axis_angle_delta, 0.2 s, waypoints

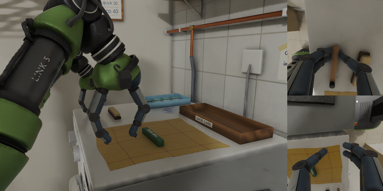R 462 165 98, 0 0 -100, -100 0 0, 38, tips 0 -28 146, 12 27 147, -12 26 147. L 472 627 19, 0 0 -100, 100 0 0, 15, tips 0 16 146, 12 -15 147, -12 -15 147. Base. Camera 363 -229 257, 35 91 -21, 93 -36 -1

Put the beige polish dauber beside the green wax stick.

right position: 0.0 0.0 0.0; gripper: 3.8; thumb: 0.0 0.0 0.1; index: 0.0 0.0 0.0; middle: 0.0 0.0 0.0
left position: 0.0 0.0 0.1; gripper: 0.0; thumb: 0.0 -1.5 -0.7; index: 0.0 1.2 -0.5; middle: 0.0 1.2 -0.5
base: 0.0 0.0 0.0
